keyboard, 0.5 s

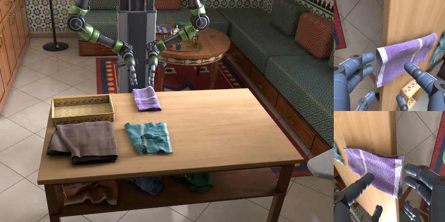R -144 981 1941, 27 76 -59, -14 64 76, 50, tips 0 -34 146, 12 33 147, -12 33 147. L -44 981 1960, -3 76 -65, 14 -64 -76, 50, tips 0 34 146, 12 -33 147, -12 -33 147. Base. Camera 1036, 3 52 85, 100 -5 0

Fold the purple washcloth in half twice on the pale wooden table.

R> d5 f28 s12 z18 thumb 0 -2 0 index 0 2 0 middle 0 1 0 L> a1 f26 s12 z18 thumb 0 2 0 index 0 -2 0 middle 0 -2 0
